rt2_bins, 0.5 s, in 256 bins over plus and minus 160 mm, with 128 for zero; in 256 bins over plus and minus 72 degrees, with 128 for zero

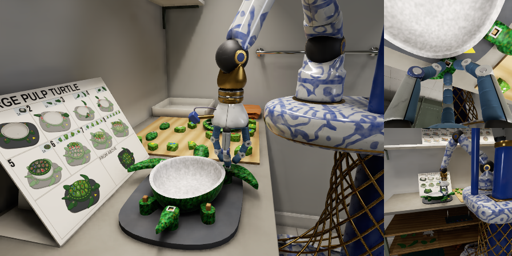R 322 312 879, 0 -1 -100, -10 -100 1, 17, tips 0 -13 147, 17 10 146, -15 8 147. Base. Camera 273 927 1149, 22 -93 -29, -97 -23 -1

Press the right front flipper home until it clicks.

0 129 128 122 128 128 128 255 128 133 128 124 125 128 134 125 128 128 128 128
